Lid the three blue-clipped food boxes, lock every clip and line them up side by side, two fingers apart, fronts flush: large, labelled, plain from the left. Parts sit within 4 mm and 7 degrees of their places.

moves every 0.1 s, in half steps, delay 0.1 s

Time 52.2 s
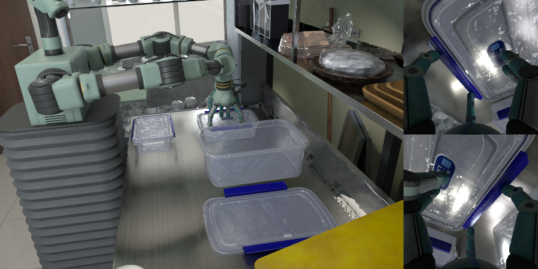C526 R515642571499599510510510401124t500430647i561535646m440535646e468572513 L518642606501599490510490401124t500570647i561465647m440465646e450570632

R496516493523500503500 L496516504477500497500
R496508501517500503500 L496508493483500497500
R494502511510500501500 L496502484
R493500516506500500500 L497500480494500500500
R493500516506500500500 L499502479494500500500i500502500
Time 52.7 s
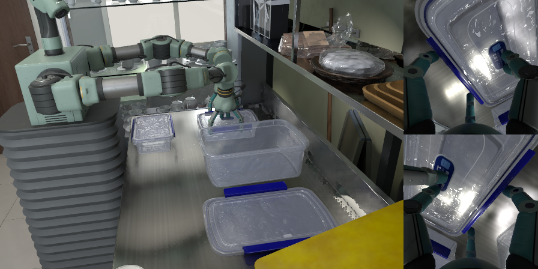C526 R515644572498598521510521403126t500430647i561537646m439537646e470575506 L518644606502598479510479403126t500570647i561463646m440462646e449574636

R494500514m500497501 L497502480m500504501
R494500511i499494501m500495501 L496500482i500505500
Rm500494502 Li499506501m501507502
Ri499493502m501493502 L496496490i499507501m501508502
R494496500i499492502m501492502 L494496494i499508501
R494496497m502491501 L494496497m501509501
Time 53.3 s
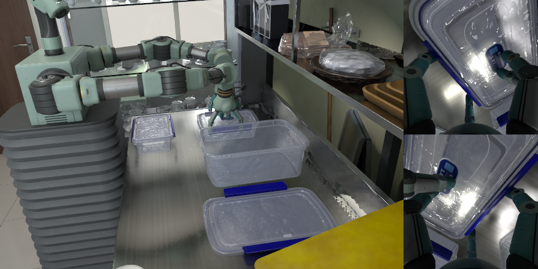C526 R515645573497597523509523403128t500430647i560539646m438540646e470576507 L518645604502597478511478403127t500570647i561462646m439460646e449575635

Ri499491501m502490501 Li499508501m501510501
Ri500491501 Li499508501m501510501
Ri500491501m502492501
Rm502492501 Lm500509501
hold
hold
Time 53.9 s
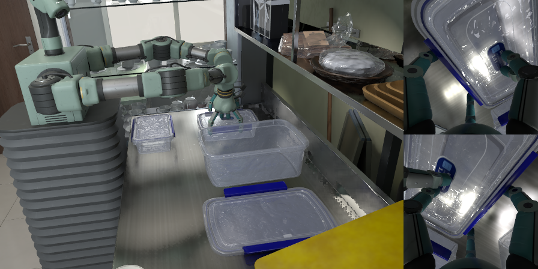C526 R515645572498597523509523403125t500430647i561536647m439535647e470576506 L518645605502597478511478403125t500570647i561465646m439464647e449575636

Ri500492500 Li498506501m501509500e506494483
Le507484479
Le507472473
Le509476472
Rm502492500 Le509476469
L494496489497500500500m501509501e509480469
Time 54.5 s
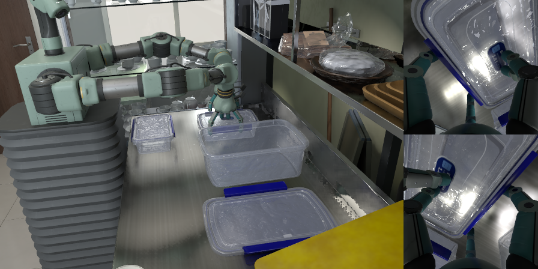C526 R515645572497597523509523403125t500430647i561535647m439535647e470576506 L518645605502597478510478403124t500570647i561465647m439465646e449570634

Ri499492500m502492500 Le509480466
Rm502492501 Le510484465
L497494489m500509501e509488463
Le509496469
Li497505501
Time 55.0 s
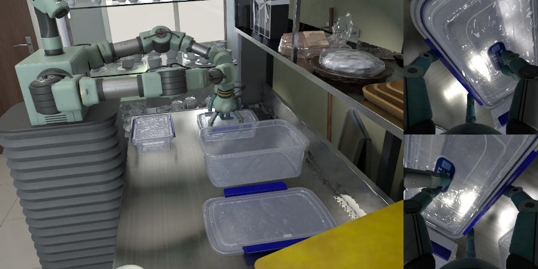C526 R515645572497597523509523403124t500430647i561535646m439535646e470576506 L518645605502597477510477403124t500570647i561465647m439465646e450563629

Ri499493501m503493501
hold
hold
R494488506 L494488489
R494478506 L494480489m501510501
R494456506m503493502 L494458489e499496501
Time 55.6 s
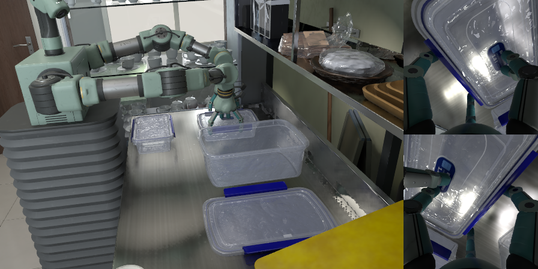C526 R515644572497597523509523403124t500430647i561535646m439535646e470575506 L518644605502597477510477403124t500570647i560465647m439465646e450562627

R494434506i499493502 L494436489m502510501e494490508
R494408506 L494408489e493482510
R493390507 L494390489m502509501e493478504
R492378506i499493501 L494378489e494474497
R489376506503500500500 L493378490500502500500
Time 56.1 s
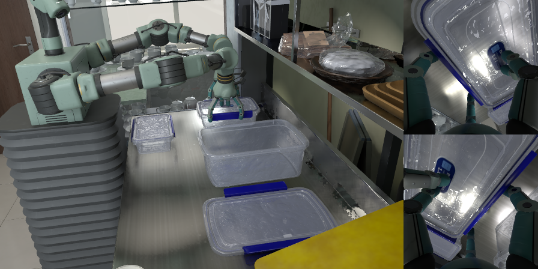C526 R515625572498597523510523403124t500430647i561535647m439535647e469564506 L518625605502597477510477403124t500570647i560465647m439465647e448555631

R479390504503506500500i499493500m503492501 L487390487500506500500
R463410503503512500500 L479410482499512501500
R441438497500522500500 L468438476499522501500
R422462496500530500500m503492500 L458462472497532500500i498506500
R408480496500538500500i499493500 L451480467497538500500m502509501
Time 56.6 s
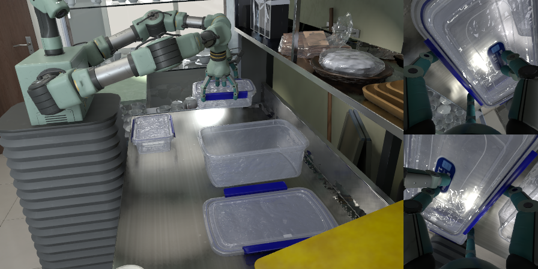C526 R509608571500597523500523403124t500430647i561535647m439535647e467553502 L515608604500597477500477403124t500570647i560465647m439465647e445547631

R402488496503540500500 L446490466499540501500
R401494497503542500500 L445494462499542501500
R402494498503542500500 L443496460499544501500i499507501
R404494500500544500500 L442496459499544501500
R407494500500544500500i498493501m503492501 L442496459499544501500m503510501
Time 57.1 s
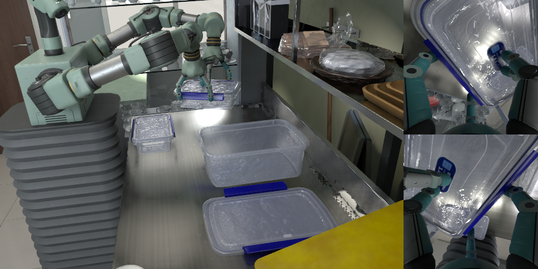C526 R487607570507597522469523408124t500430647i561535646m440535646e465547489 L504607598493597478469477408125t500570647i561465646m439465647e442542634

R408494501501542499500 L441494457499542501500
R411496501501542499500 L441496457499542501500
R412494503501542499500i498492501 L439496456499542501500
R415496506500544500500 L438496455499542501500
R418496506501544499500 L435496455499542501500i498506501
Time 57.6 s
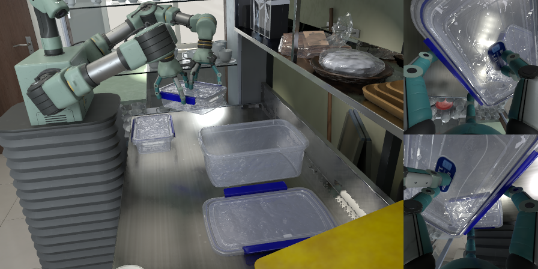C526 R467607569514597518440523423124t500430647i561536646m440535646e463542488 L492607591486597482440477423124t500570647i561465646m440465647e439539636

R419494507501544499500 L435496455499544501500m502509501
R421494506501542499500i497492502 L434496453500544503500i497506502
R422494507501542499500m502492502 L432496452500542503500
R425496507501544499500 L429498452500542503500e499484482
R426496508501544499500 L428498450499542501500m501509501
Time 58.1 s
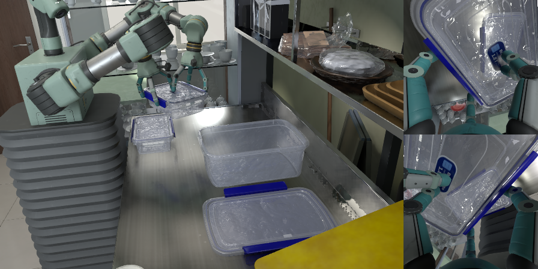C526 R448607570519597512418523448124t500430647i561536647m439535647e461538497 L479606582481597488418478448124t500570647i561465647m440465647e438536635

R428496507501544499500i498491501 L427498452500544503500
R431496507500542497500 L424496452500542503500
R438496506500540497500m503491501 L427496455500540503500
R445496504499536499500 L434498459500536503500
R459496504500530500500i498491500m504491501 L445498467500528503500i497507500
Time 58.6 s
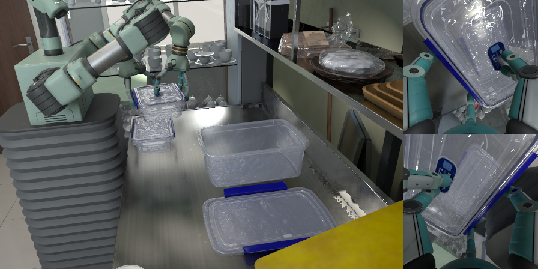C526 R432607571523597506406523477125t500430647i560536647m439535647e458535511 L465606572479598495405478478125t500570647i561464647m439465647e437532631

R473498501501520499500i498490500 L458500477501518504500
R489498500501512499500 L473498487501510504500
L482498493
Ri499491501 Li497508501
hold
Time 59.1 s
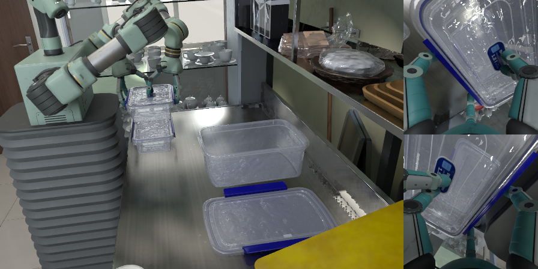C526 R426607571522597503403523489124t500430647i560535646m439535647e456534517 L459606569478597498403477489125t500570647i561464646m439465647e438531629

hold
Rm504491500 B500497500
B500488500
Li497509501 B499475500
Ri499490501m504492501 B499461500
B498450500
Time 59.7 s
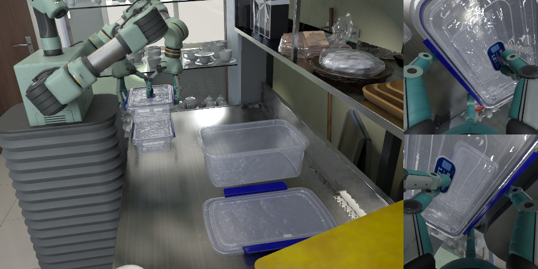C526 R427607566522597502403522488124t500430647i560535646m439535646e457534507 L460606563478597497403477489125t500570647i561464646m439465647e439531618

B498443500
Li497509502m502510501 B498439500
B498438500
Rm504491502 B498440500
Li496510501 B499445500
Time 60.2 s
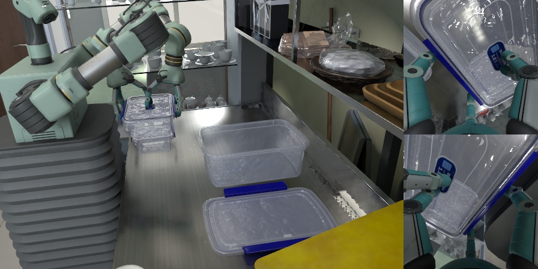C526 R430607533522597503403522489124t500430647i561535646m439535646e461534476 L463606530477597498403477489125t500570647i561464647m439465647e442531587

B499453500
B499464500
B499477500
B500490500
hold
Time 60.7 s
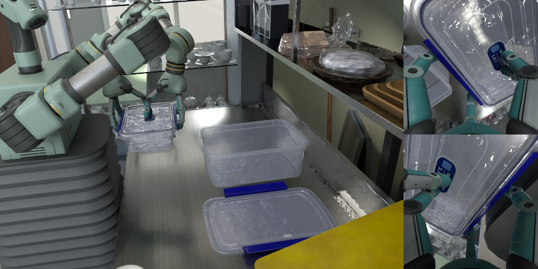C526 R433606513522597504403522489124t500430647i561535646m439535647e462535460 L466606510477597498403477489124t500570647i561464647m439465647e444531572

Li497510501
hold
R506496494500500497500
Ri498489501
hold
